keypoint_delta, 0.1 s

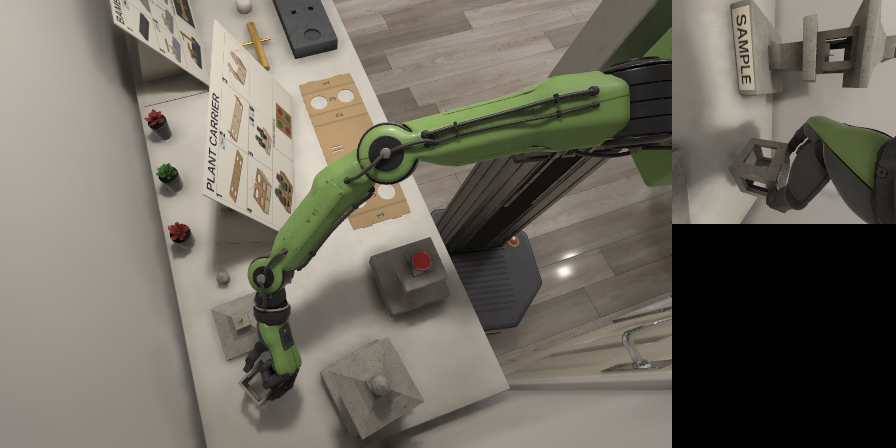R -114 837 18, -54 63 -56, 72 0 -69, 35, tips 16 12 124, 15 80 125, 7 44 63, -10 43 56. Base. Camera 931, 3 93 38, 100 -3 0

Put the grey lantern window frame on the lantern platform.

R499496500513500488491500509t501518497i502483497m500500500r500500500 B500500500
